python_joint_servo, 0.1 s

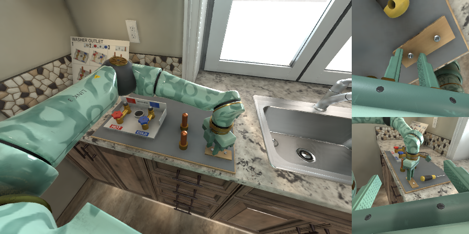R joints 3 40 40 125 -83 100 -91, 340 -294 266, 30 95 -7, 91 -27 31, 110. L joints 99 12 -104 92 -115 90 10, 452 7 37, 1 -1 -100, -69 -73 0, 27. Torso joints 345. Base. Camera 140 31 471, 67 27 -69, 38 -93 0
right.servo_j([0.053, 0.697, 0.694, 2.174, -1.444, 1.752, -1.581])
right.gripper.move(0.110)
left.servo_j([1.723, 0.206, -1.824, 1.608, -2.013, 1.570, 0.175])
left.gripper.move(0.027)
torso.move(0.345)
base.move(0.000, 0.000, 0.000)

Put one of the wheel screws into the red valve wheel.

left.servo_j([1.722, 0.205, -1.824, 1.605, -2.013, 1.570, 0.174])
left.gripper.move(0.000)
